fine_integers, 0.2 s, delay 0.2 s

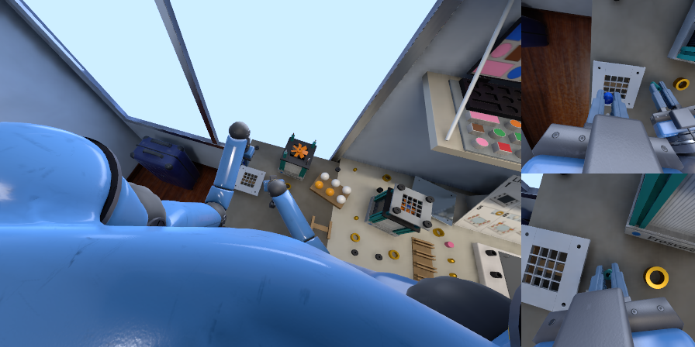R 459 62 30, 47 17 -86, 35 -94 0, 15. L 480 210 141, 0 0 -100, -11 -99 0, 17. Base. Camera 91 17 871, 43 12 -89, 28 -96 0
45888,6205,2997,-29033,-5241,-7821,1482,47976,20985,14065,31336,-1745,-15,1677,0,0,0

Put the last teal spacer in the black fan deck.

45895,6210,4070,-29036,-5243,-7816,0,50234,20517,14737,31347,-1886,981,25,2,6,1
